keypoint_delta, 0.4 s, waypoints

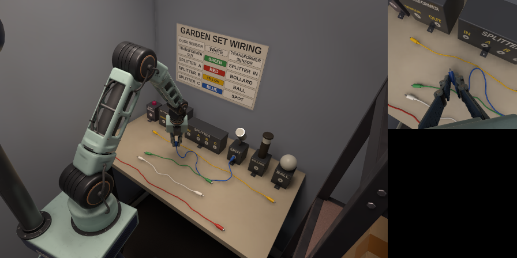R -44 777 903, -2 96 26, 100 0 9, 12. Base. Camera 857, 3 60 80, 100 -6 0

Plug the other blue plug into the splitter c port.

R559500479533500507507500492 B500500500
